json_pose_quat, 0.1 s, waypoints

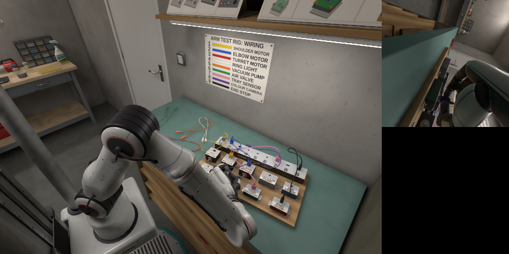R 549 -105 62, 87 39 -30, -39 92 4, 1, tips 24 51 154, 25 82 157, 9 64 89, -15 62 79, -32 60 72. Base. Camera 159 -499 731, 38 70 -60, 85 -52 -7
{"arm": {"position": [0.549, -0.105, 0.062], "rotation": [0.575, -0.152, 0.793, 0.133], "gripper": 0.001, "thumb": [0.024, 0.051, 0.154], "index": [0.025, 0.082, 0.157], "middle": [0.009, 0.064, 0.089], "ring": [-0.015, 0.062, 0.079], "little": [-0.032, 0.060, 0.072]}, "base": [0.000, 0.000, 0.000]}

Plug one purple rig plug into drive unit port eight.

{"arm": {"position": [0.549, -0.106, 0.061], "rotation": [0.575, -0.150, 0.793, 0.136], "gripper": 0.000, "thumb": [0.027, 0.068, 0.146], "index": [0.029, 0.064, 0.147], "middle": [0.009, 0.064, 0.088], "little": [-0.031, 0.059, 0.072]}}
